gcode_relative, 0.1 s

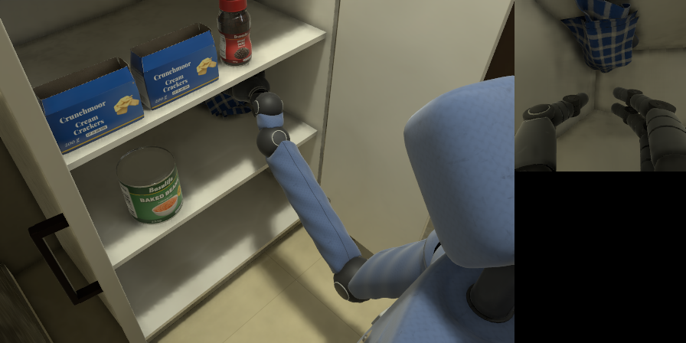R 982 -447 633, 92 -35 -18, 35 93 0, 40, tips 0 -32 177, 15 31 178, -15 31 178. Camera 40 305 1383, 54 -47 -70, -68 -74 -3

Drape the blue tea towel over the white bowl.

G91 G1 X-1.2 Y0.1 Z0.0 A0.0 B0.0 C0.0 S40.7
